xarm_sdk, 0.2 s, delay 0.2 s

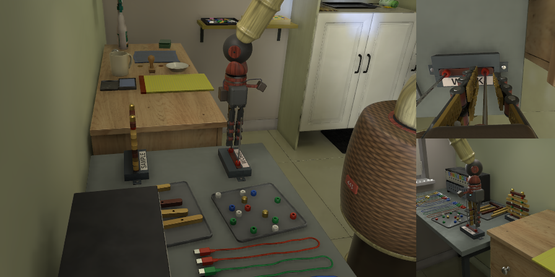R 502 -216 859, 0 0 -100, 7 -100 0, 26. Base. Camera 735 781 1384, -14 -88 -46, -99 14 3
arm.set_servo_cartesian([502.4, -215.5, 859.0, 179.9, 0.2, 3.8])
arm.set_gripper_position(169)
base.move(0.0, 0.0, 0.0)

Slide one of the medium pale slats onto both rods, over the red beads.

arm.set_servo_cartesian([501.6, -215.4, 942.2, 180.0, 0.3, 3.7])
base.move(0.1, 0.0, 0.0)
